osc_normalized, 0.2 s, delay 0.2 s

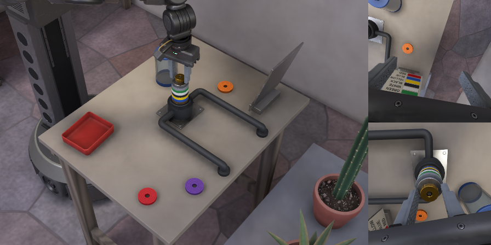R 613 -34 160, 0 0 -100, -99 -15 0, 40. L 591 251 326, 0 0 -100, 0 100 0, 110. Base. Camera 1276 -863 1119, -41 53 -74, 79 62 0

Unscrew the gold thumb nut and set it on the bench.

[0.001, -0.003, -0.001, 0.013, -0.002, -0.671, 0.27, 0.000, 0.000, 0.000, 0.000, 0.000, 0.000, -1.00, 0.000, 0.000, 0.000]
